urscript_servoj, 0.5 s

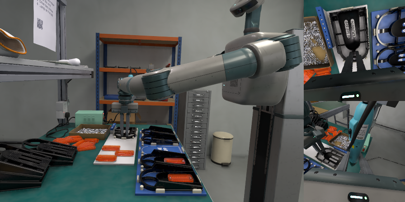R joints 74 74 -88 131 -146 44 -121, 622 -307 179, 76 28 -59, 34 -94 -1, 36. L joints 74 4 -86 75 74 -88 -19, 630 -68 22, -1 0 -100, -100 -1 1, 13. Torso joints 656. Base. Camera 531 885 328, -4 -99 -13, -100 3 4
servoj([1.2979, 1.2896, -1.5371, 2.2805, -2.5554, 0.7747, -2.1094]) # right
rq_move(183) # right
servoj([1.2840, 0.0754, -1.4980, 1.3030, 1.2844, -1.5431, -0.3366]) # left
rq_move(230) # left
set_torso([0.656])
set_base([0.000, 0.000, 0.0000])

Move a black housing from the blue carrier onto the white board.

servoj([1.2969, 1.2924, -1.5354, 2.2840, -2.5603, 0.7738, -2.1061]) # right
rq_move(204) # right
servoj([1.2905, 0.0758, -1.4941, 1.3078, 1.2898, -1.5514, -0.3335]) # left
rq_move(194) # left
set_base([0.000, 0.000, 0.0001])
